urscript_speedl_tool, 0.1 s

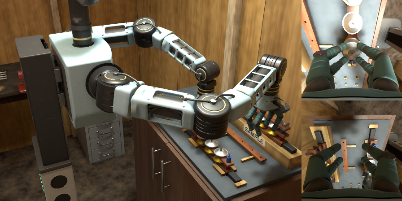R 360 632 951, 0 100 -1, -92 0 -40, 44, tips 18 -31 131, 19 30 131, -19 31 131, -19 -30 131. L 187 708 1093, 0 100 0, -91 0 -41, 20, tips 19 18 130, 19 -18 130, -19 -18 130, -19 18 130. Base. Camera 831, -1 48 88, 100 2 0

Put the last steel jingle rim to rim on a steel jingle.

speedl(in_tool([0.003, 0.003, -0.001, 0.00, 0.00, 0.00]), a=5) # right
rq_move(154) # right
set_thumb([0.000, 0.000, 0.000]) # right
set_index([0.000, 0.000, 0.000]) # right
set_middle([0.000, 0.000, 0.000]) # right
set_ring([0.000, 0.000, 0.000]) # right
speedl(in_tool([0.002, 0.003, 0.003, 0.00, 0.00, 0.00]), a=5) # left
rq_move(243) # left
set_thumb([0.000, 0.000, 0.000]) # left
set_index([0.000, 0.000, 0.000]) # left
set_middle([0.000, 0.000, 0.000]) # left
set_ring([0.000, 0.000, 0.000]) # left
set_base([0.000, 0.000, 0.00])
